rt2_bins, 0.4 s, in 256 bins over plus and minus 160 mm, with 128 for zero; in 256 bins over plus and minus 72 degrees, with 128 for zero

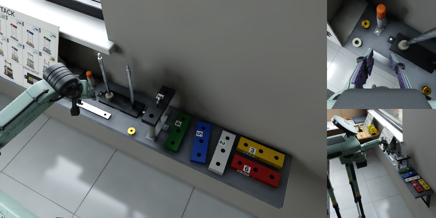R 700 250 75, 40 14 -90, 37 -93 2, 43. Base. Camera 262 -176 806, 54 15 -83, 30 -95 2

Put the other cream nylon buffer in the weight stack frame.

0 134 162 131 132 127 181 164 128 128 128
